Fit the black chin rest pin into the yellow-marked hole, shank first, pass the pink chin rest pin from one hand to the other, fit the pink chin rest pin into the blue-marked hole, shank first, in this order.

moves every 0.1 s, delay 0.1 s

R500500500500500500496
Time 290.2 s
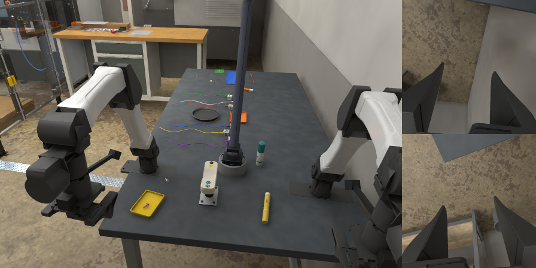C531 R436631376501600500598499479075 L581631345499600500598501480075

R509499500499498500500
R523498500499494501493
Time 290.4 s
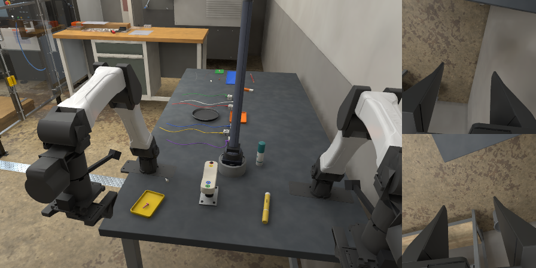C531 R437631376501600500598499479071 L581631345499600500598501480075

R538496501498490501500
R549495504497488502494
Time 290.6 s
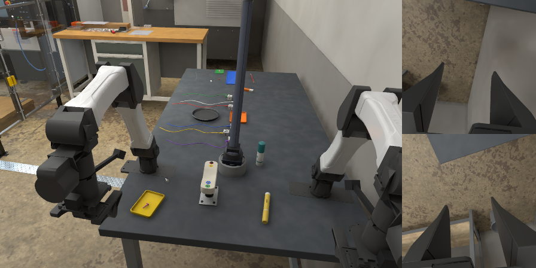C531 R441631376500600499599500484066 L581631345499600500598501480075

R555495509496486502500
R556496514496486501495
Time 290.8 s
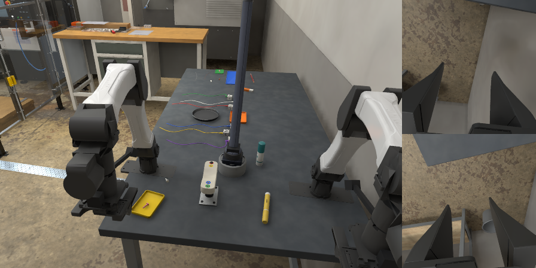C531 R451630377499600497600501493060 L581631345499600500598501480075

R555497519496486501500
R553497522496485501494
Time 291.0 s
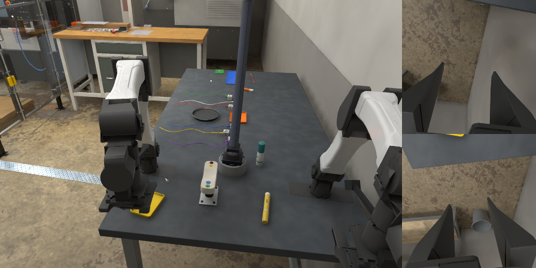C531 R464629381499600494600501505055 L581631345499600500598501480075

R551497525496485501500
R548497528496485500494
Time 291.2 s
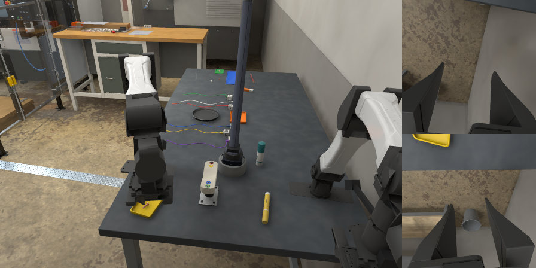C531 R473629385500600491599501515049 L581631345499600500598501480075

R546497532495485500500
R543497536495484499494
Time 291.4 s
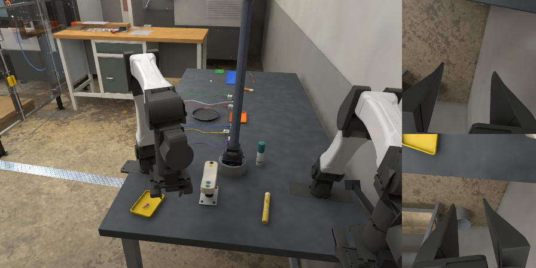C531 R480628389501599489597501523043 L581631345499600500598501480075

R541499539495484499500
R539501542496484499493
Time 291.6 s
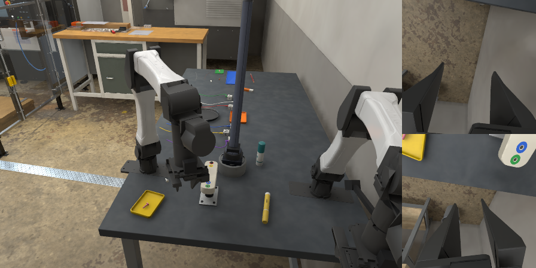C531 R490628398504599486593502536037 L581631345499600500598501480075

R537502545496483498500
R533502547496483498494
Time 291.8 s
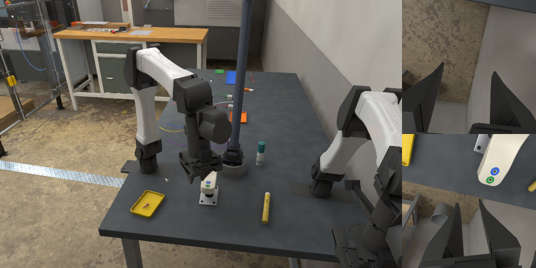C531 R497628406507598484589501546030 L581631345499600500598501480075

R529502549496483497500
R525502552496483497496
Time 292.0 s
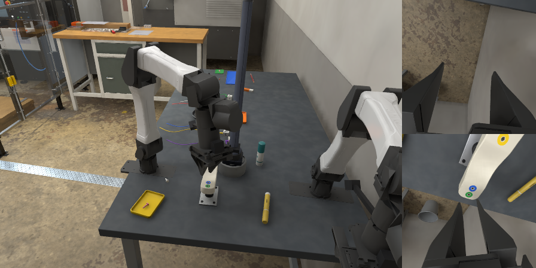C531 R503629415511598482583501556024 L581631345499600500598501480075

R518502549497484497500
R512502543497486497500
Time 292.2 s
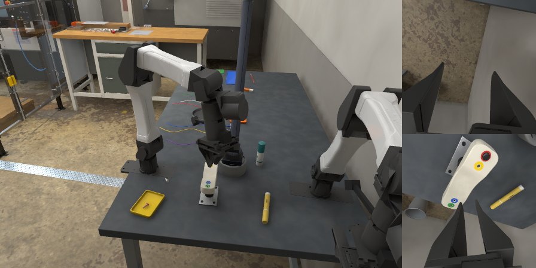C531 R507629423514597482578501563020 L581631345499600500598501480075

R506502529498491498500
R503501515
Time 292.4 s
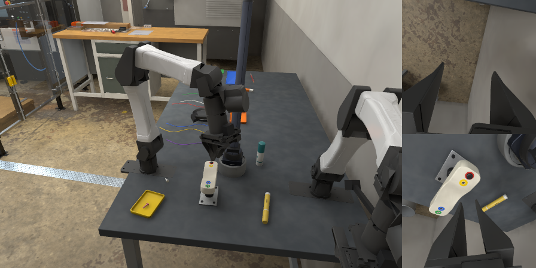C531 R509630431518597482571500570020 L581631345499600500598501480075

hold
hold
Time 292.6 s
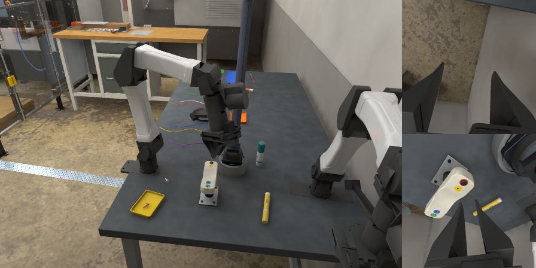C531 R509630433518597482571500571020 L581631345499600500598501480075

R499501500
R497506502500500501500
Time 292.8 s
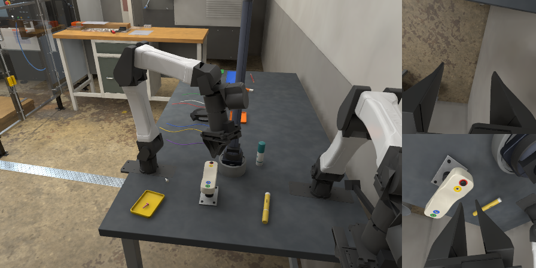C531 R509630433518597482570500571020 L581631345499600500598501480075

R495512505501500502500
R495515505
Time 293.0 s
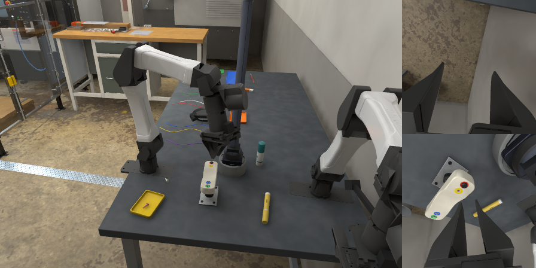C531 R508631433517597483570500571020 L581631345499600500598501480075

R496515503501501501500
R498513501
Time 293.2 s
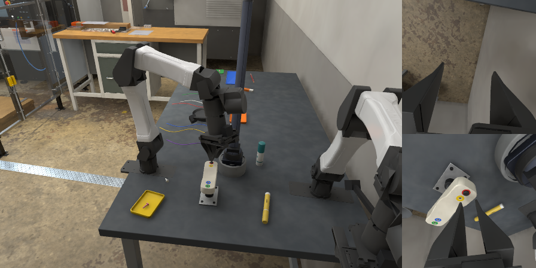C531 R507634434516597483570501571020 L581631345499600500598501480075

R499510500
R500506500500500500500
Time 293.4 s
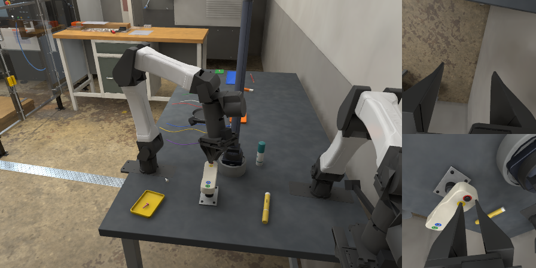C531 R507636434515597484570501571020 L581631345499600500598501480075

R500503500
hold
hold
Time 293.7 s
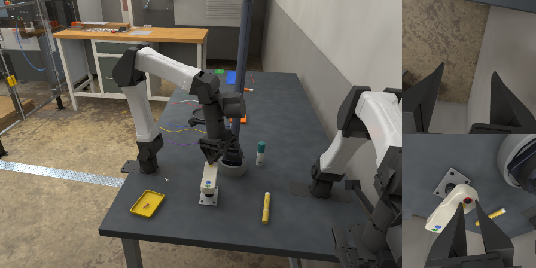C531 R506637434515597484570501571020 L581631345499600500598501480075

R501502500500500500480
hold
hold
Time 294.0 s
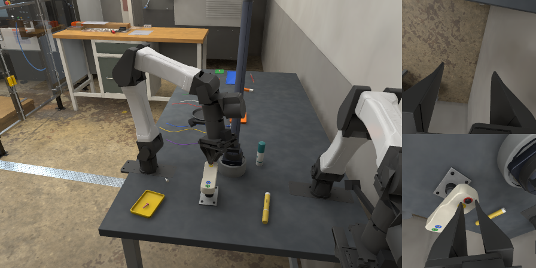C531 R506637434515597483570501571009 L581631345499600500598501480075

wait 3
R501496500
R501490500
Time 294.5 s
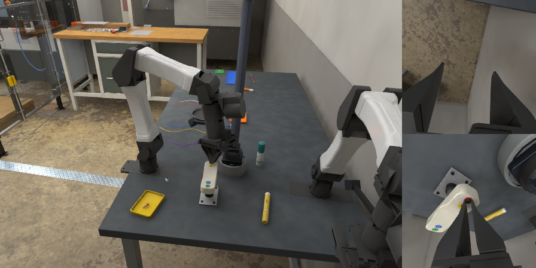C531 R506637434515597483570501571009 L581631345499600500598501480075

R501482500
R501479501
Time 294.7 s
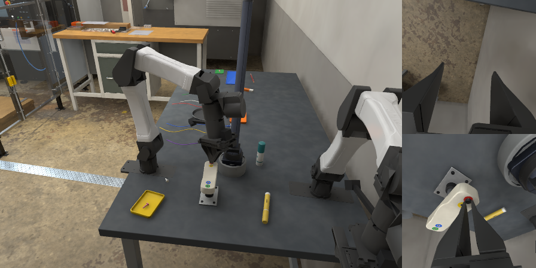C531 R506635434515597483570501571009 L581631345499600500598501480075

R500483499
R499489496
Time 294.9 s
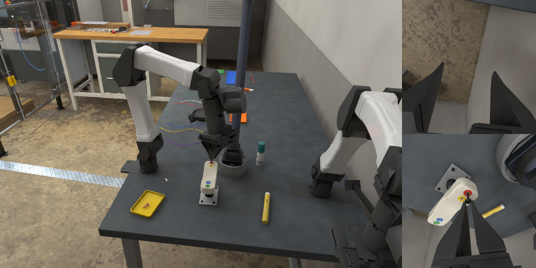C531 R506632434515597483570501571009 L581631345499600500598501480075

R499495491
R500499487
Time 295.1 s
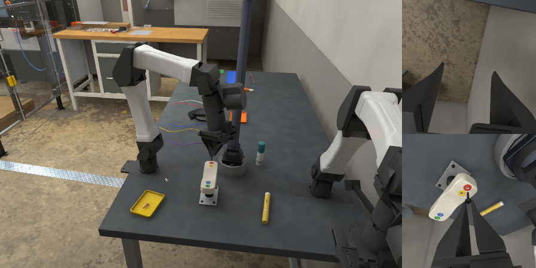C531 R506629433515597483571501571009 L581631345499600500598501480075

R500504490
R500507495
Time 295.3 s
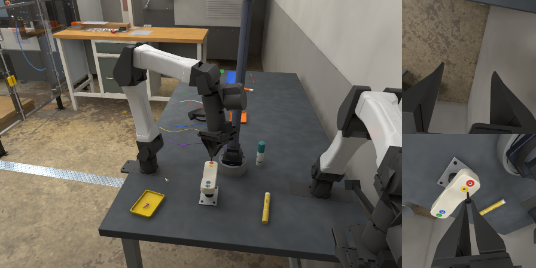C531 R506629431515597483571501571009 L581631345499600500598501480075

R500506498
hold
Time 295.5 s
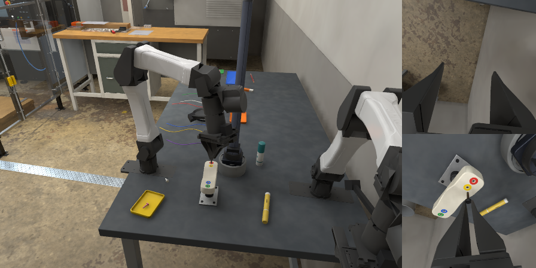C531 R506631430515597483571501571009 L581631345499600500598501480075

hold
R501501501
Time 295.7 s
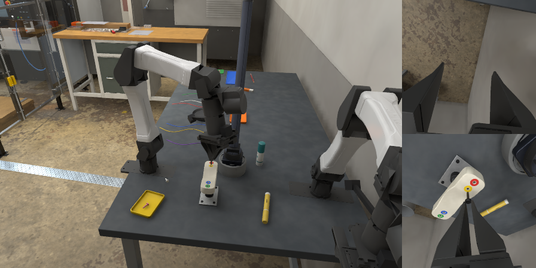C531 R506631430515597483571501571009 L581631345499600500598501480075

hold
R501502501
R501502502
R501502502
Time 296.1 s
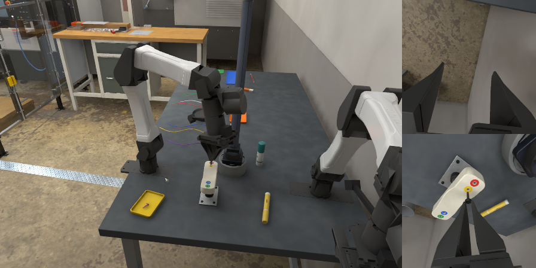C531 R506631430515597483571502571009 L581631345499600500598501480075

R501501501
hold
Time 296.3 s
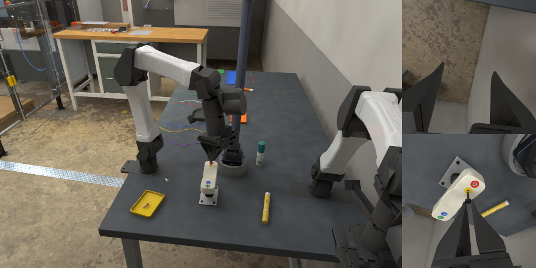C531 R506632430515598483570502571009 L581631345499600500598501480075

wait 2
R501501501
R501505501
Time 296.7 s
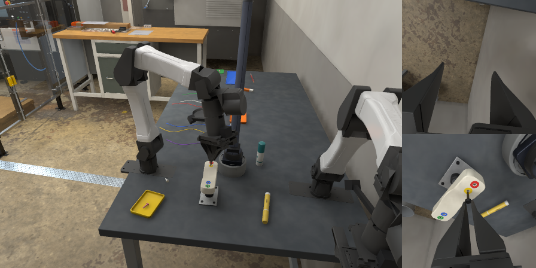C531 R506632430515598483570502571009 L581631345499600500598501480075

R501507501
R502506501
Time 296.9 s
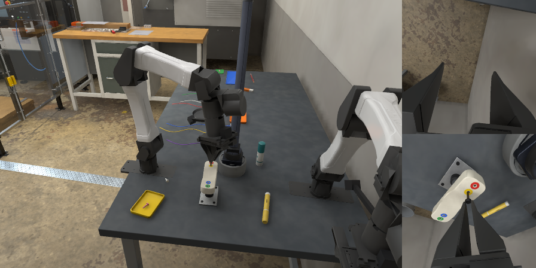C531 R506633430515597483570501571009 L581631345499600500598501480075

R501503500
hold
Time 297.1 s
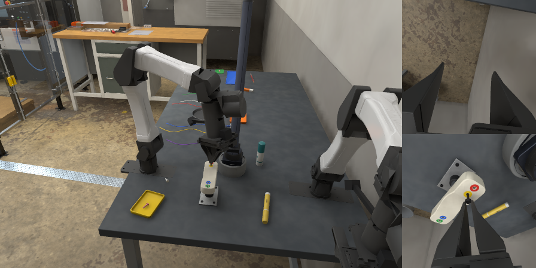C531 R506634431515597483570501571009 L581631345499600500598501480075

hold
R501505500500500500509
R501509501
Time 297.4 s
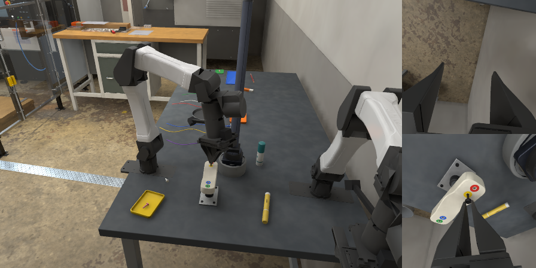C531 R506634430515598483570501571009 L581631345499600500598501480075

R501511501
R501510500
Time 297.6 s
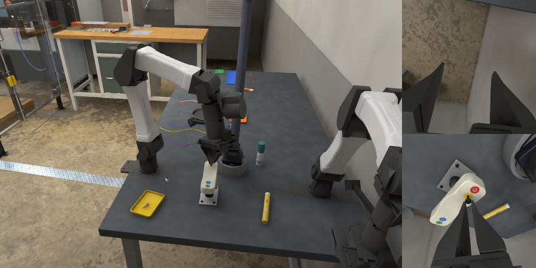C531 R506636431515598483570502571009 L581631345499600500598501480075

R500507500
hold
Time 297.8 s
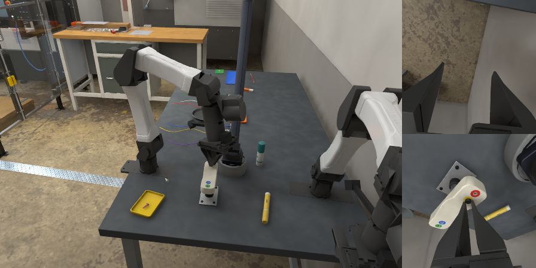C531 R506637431515598483570502571009 L581631345499600500598501480075

hold
R501502500500500500510
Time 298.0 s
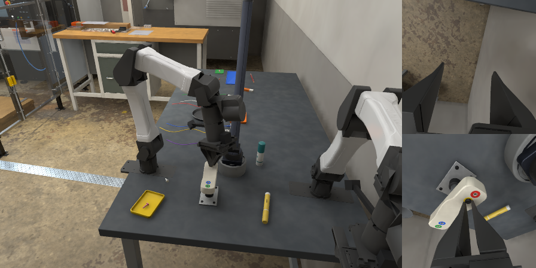C531 R506637430515597483570501571009 L581631345499600500598501480075

R501501500500500500508
hold
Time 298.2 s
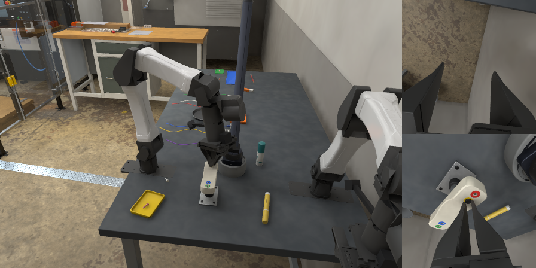C531 R506637431516597484570500571019 L581631345499600500598501480075

hold
hold
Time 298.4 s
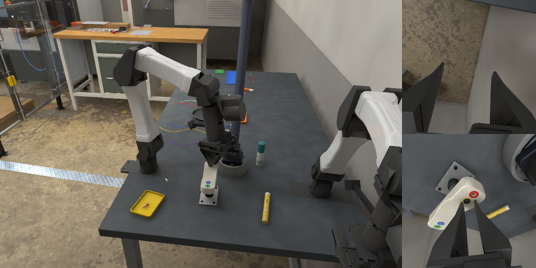C531 R506637431516597483570501571017 L581631345499600500598501480075

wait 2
R499492498
R498484496500502501500
R493481489502508501500
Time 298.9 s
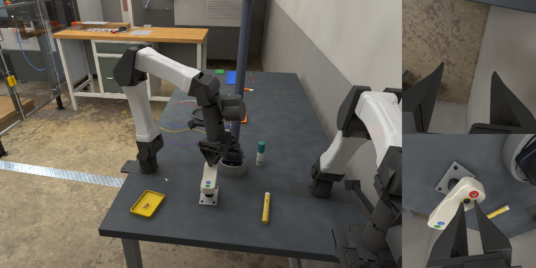C531 R506635430515597483571501571017 L581631345499600500598501480075

R486484481503514502500
R482489478504518502500
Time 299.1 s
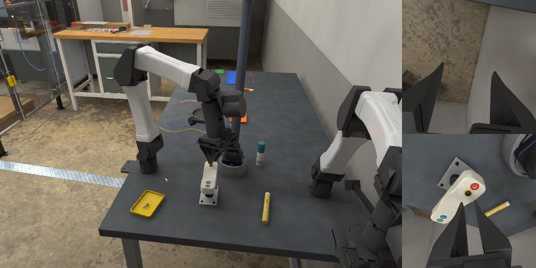C531 R505633429515598483573501568017 L581631345499600500598501480075

R481493478505520502500
R479498478505521502500
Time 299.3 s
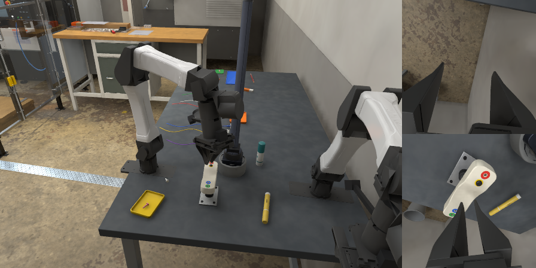C531 R501630424511598484582500557017 L581631345499600500598501480075

R479502479505521502500
R477506480506521501500
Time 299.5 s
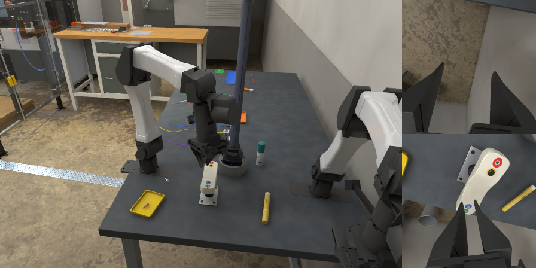C531 R497630419507599486589500546017 L581631345499600500598501480075

R476509480506520501500
R474510481506520500500
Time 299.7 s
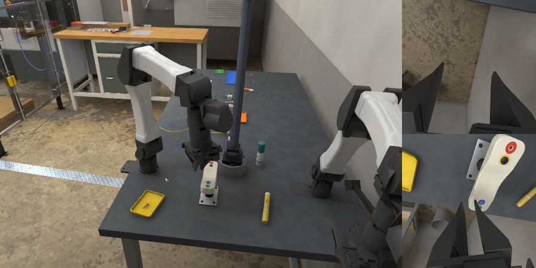C531 R493631415505599489594499533017 L581631345499600500598501480075

R474512483505521500500
R473514485505521500500
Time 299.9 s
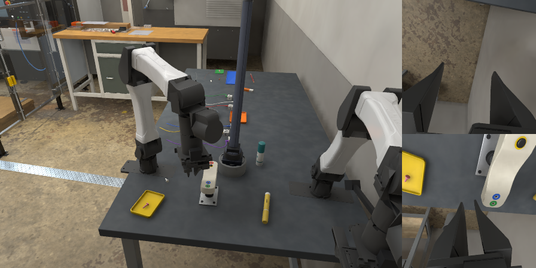C531 R490632413503600491597499524017 L581631345499600500598501480075

R473516487505521500500
R473517489505520500500
